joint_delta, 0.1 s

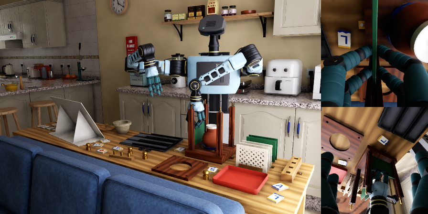R joints 106 73 -87 112 -68 98 34, 409 -275 340, -3 21 -98, -99 -16 0, 112, tips 19 -66 131, 19 66 131, -19 66 131, -19 -66 131. L joints 109 -3 -118 96 109 -60 -22, 364 -72 152, -1 0 -100, 36 93 0, 0, tips 18 8 131, 19 -9 131, -19 -9 131, -19 8 131. Torso joints 718. Base. Camera 1811 119 556, -95 -25 -20, -25 97 -2

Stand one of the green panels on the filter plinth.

Rt500500500i500500500r500500500 L484494486496482516508499t500488494i500519490m500519490r500482491
